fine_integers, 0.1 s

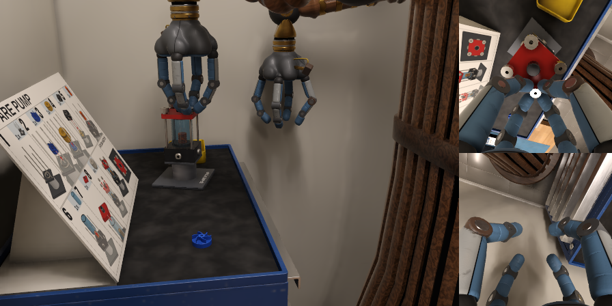R 203 -332 104, 0 0 -100, 89 -45 0, 66, tips 0 -43 179, 42 0 179, 0 42 179, -42 0 179. L 461 -144 189, 0 0 -100, -38 -92 0, 17, tips 0 18 179, 18 1 179, 0 -18 179, -18 0 179. Base. Camera 490 804 382, -11 -94 -31, -99 13 -2
20276,-33203,10351,-26749,-16453,29,6561,0,-4276,17898,4246,1,17879,4,4245,17879,-4244,3,17879,46146,-14414,18915,-30812,6090,72,1702,0,1843,17856,1833,55,17870,-11,-1819,17910,-1832,7,17900,0,0,0

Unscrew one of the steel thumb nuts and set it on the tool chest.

20287,-33207,10350,-26748,-16452,28,6586,0,-4276,17902,4312,1,17935,4,4312,17935,-4312,3,17935,46172,-14452,19357,-30045,9218,6,1842,0,1988,17804,1968,56,17813,-72,-1966,17857,-1989,66,17852,-2,-22,-3
